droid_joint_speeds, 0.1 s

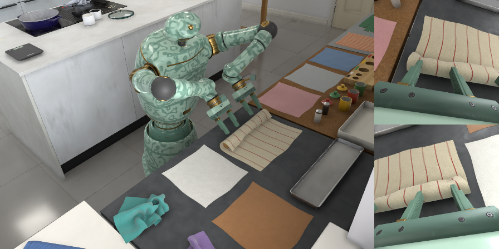R joints 133 25 -118 133 -158 94 88, 537 -94 847, 70 0 -71, 0 -100 0, 60. L joints 133 25 -118 133 -158 94 90, 534 91 847, 70 0 -71, 0 -100 1, 60. Torso joints 143. Base. Camera 1233 -1026 1734, -58 55 -60, 72 69 -6

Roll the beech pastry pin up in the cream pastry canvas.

[-0.08, -0.01, -0.05, -0.05, -0.09, -0.03, 0.03, 0.45, -0.08, -0.03, -0.05, -0.04, -0.09, -0.01, 0.04, 0.45, 0.000, 0.000, 0.000, 0.00]
